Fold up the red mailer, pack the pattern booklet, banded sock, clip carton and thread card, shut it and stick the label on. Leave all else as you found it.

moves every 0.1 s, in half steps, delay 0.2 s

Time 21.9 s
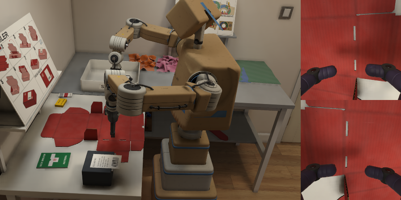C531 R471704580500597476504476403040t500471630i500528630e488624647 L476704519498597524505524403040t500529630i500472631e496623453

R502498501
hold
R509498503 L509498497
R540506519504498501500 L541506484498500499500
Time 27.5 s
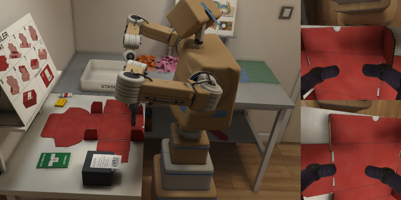C531 R480698575502597474505474404040t500471630i500528630e488618644 L490700538499597524504524403030t500524630i500477630e492618471

R412504545509500503500e497490482 L475546513t500497500i500505500
R421508554509500503500 L487554506497500501500t500497500i500505500
R445518570 L497558501t500496500i500505500
R472530585 L500558500t500496500i500505500
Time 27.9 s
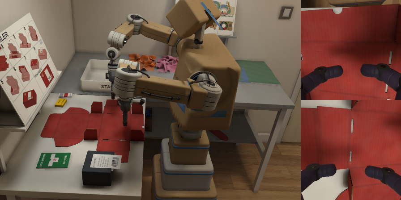C531 R460699584502598480505480402040t500471630i500528630e488617642 L483708541500598518505518402022t500521630i500483630e490623479

R490540594 L503550499t500496500i500505500e496532507
R496548589 L504542499t500496500i500505500
R501566561 L503530499t500496500i500505500
R501580534 L503522499t500497500i500505500
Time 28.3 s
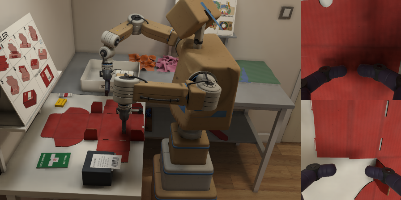C531 R454706602501598482505482402040t500471630i500528630e490621653 L482720542500599517505517402011t500516630i500488631e489630481

R501564511 L503522499t500497502i500505500
R501534498 Lt500497503i500504500
R501510490
R503500484 Lt500497503
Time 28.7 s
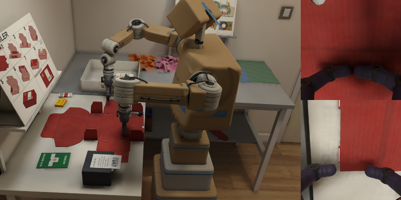C531 R454720609501598482505482402040t500471630i500528630e490629654 L482722541499599515505516401002t500512627i500493630e489630482

R502500482
R501498484500500500500t500501501
R502492486 Lt500500503
R502486486t500505500e496488494 Lt500498500i500507496
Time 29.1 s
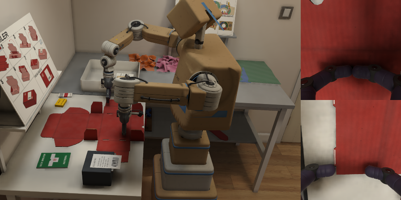C531 R454721607501599483505483402042t500469630i500528630e490629653 L482722541499599515505515401000t500510627i500495630e489630482

R502480488 Lt500493497i500514491
R502472488t500508498 Lt500488495i500519486
R504464482t500509497 Li500518487
R503460478t500510497
